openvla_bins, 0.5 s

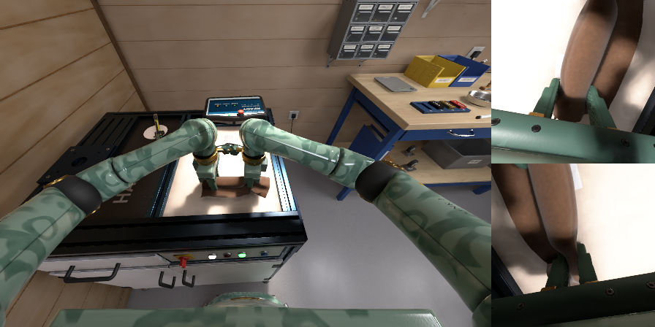R 14 64 571, -6 66 75, 3 -75 66, 14. L -107 63 573, 5 66 75, -2 75 -66, 40. Base. Head 0 49. Camera 1388, 0 -66 -75

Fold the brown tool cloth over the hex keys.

128 111 117 129 129 127 24 128 110 117 130 128 128 86 128 128 128 128 128
